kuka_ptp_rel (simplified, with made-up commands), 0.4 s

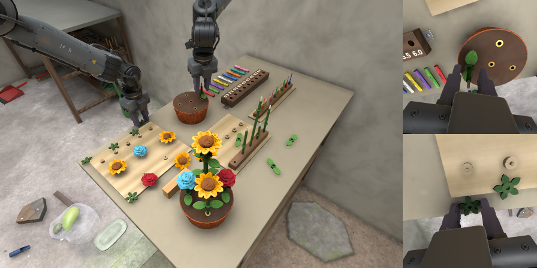R joints 22 31 -126 88 -2 -50 88, 16 -174 14, 0 1 -100, 55 -84 -1, 37. L joints -34 18 -53 106 37 -72 22, 40 75 127, -12 -1 -99, 6 -100 0, 30. Torso joints 722. Base. Camera 723 -150 601, -67 22 -71, 32 95 -2

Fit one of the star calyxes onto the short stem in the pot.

R: PTP_REL {A1 -1.21, A2 1.62, A3 7.02, A4 9.33, A5 -6.12, A6 -8.85, A7 6.11}
R: GRIP(26.9)
L: PTP_REL {A1 7.34, A2 7.14, A3 -11.20, A4 8.02, A5 11.03, A6 -6.58, A7 0.41}
L: GRIP(27.1)
